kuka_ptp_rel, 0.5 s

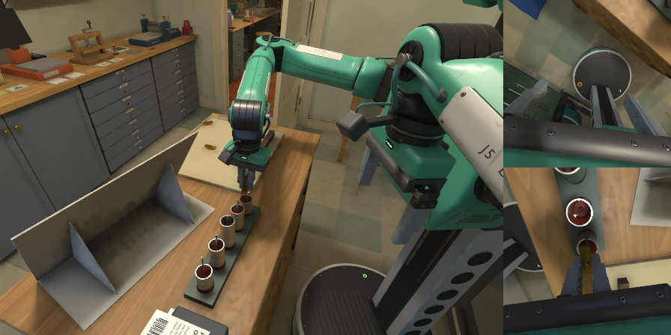R joints 96 31 -99 110 -87 83 14, 515 -80 126, -1 0 -100, 91 -42 -1, 13. L joints 111 54 -72 136 125 -104 88, 332 209 330, 0 0 -100, 0 -100 0, 110. Torso joints 643. Base. Camera 557 487 614, -8 -80 -60, -100 7 3

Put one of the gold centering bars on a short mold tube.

R: PTP_REL {A1 -3.15, A2 -0.36, A3 -1.91, A4 -0.37, A5 -3.74, A6 -2.40, A7 0.41}
R: GRIP(0.0)
L: PTP_REL {A1 0.02, A2 0.03, A3 0.02, A4 0.05, A5 0.03, A6 0.01, A7 0.03}
